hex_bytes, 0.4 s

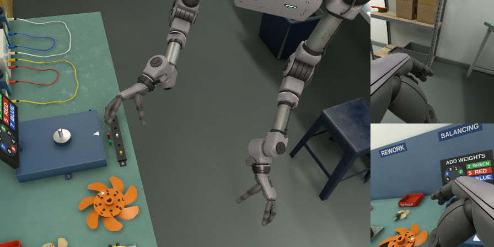R -111 994 779, -2 58 -82, -94 -29 -18, 96, tips 15 -12 123, 26 105 124, 5 106 125, -16 106 122, -40 102 103. L 340 1227 590, -47 71 -53, -72 4 69, 96, tips 15 12 123, 26 -105 124, 5 -106 125, -16 -106 122, -40 -102 103. Base. Camera 1978, 7 78 62, 100 -8 0

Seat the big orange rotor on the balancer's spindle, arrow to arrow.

8028017FC8008008003AB8008008008007F48008004F261A8434BA65E88E5537C4800800800800800800000800800800800800800800800800800800800800800800800800800
